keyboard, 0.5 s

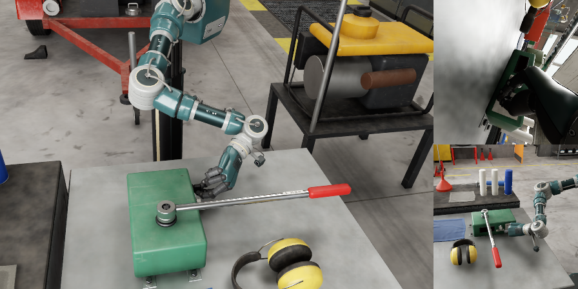R 5 725 790, -85 50 -15, 19 3 -98, 0, tips 14 42 123, 24 44 122, 8 62 125, -10 42 57, -22 42 51. Camera 1660, 4 59 81, 100 -7 0

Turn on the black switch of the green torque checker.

> r1 s3 k14 e2 l8 thumb 0 1 -1 index 1 1 1 ring 0 1 -1
